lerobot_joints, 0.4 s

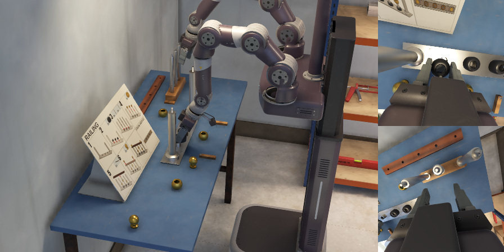R joints 12 36 22 86 2 20 -2, 546 -286 199, 26 -4 -96, -20 -98 -1, 62. L joints -3 45 34 103 2 -27 -2, 456 169 67, 42 -1 -91, -5 -100 -1, 45. Torso joints 789. Base. Camera -27 2129 1415, 19 -82 -54, -97 -23 1
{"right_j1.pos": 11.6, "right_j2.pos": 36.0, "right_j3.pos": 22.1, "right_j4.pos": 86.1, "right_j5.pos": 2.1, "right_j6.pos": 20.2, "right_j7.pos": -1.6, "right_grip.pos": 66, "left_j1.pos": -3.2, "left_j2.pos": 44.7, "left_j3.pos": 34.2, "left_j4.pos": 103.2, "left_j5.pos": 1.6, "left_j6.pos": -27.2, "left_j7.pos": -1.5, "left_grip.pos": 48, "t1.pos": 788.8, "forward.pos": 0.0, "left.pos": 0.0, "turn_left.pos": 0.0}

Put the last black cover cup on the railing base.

{"right_j1.pos": 11.9, "right_j2.pos": 36.3, "right_j3.pos": 22.0, "right_j4.pos": 85.8, "right_j5.pos": 0.6, "right_j6.pos": 19.8, "right_j7.pos": 0.0, "right_grip.pos": 66, "left_j1.pos": -4.4, "left_j2.pos": 46.7, "left_j3.pos": 32.5, "left_j4.pos": 99.8, "left_j5.pos": -0.3, "left_j6.pos": -24.2, "left_j7.pos": -0.4, "left_grip.pos": 37, "t1.pos": 788.8, "forward.pos": 0.1, "left.pos": 0.0, "turn_left.pos": 0.0}
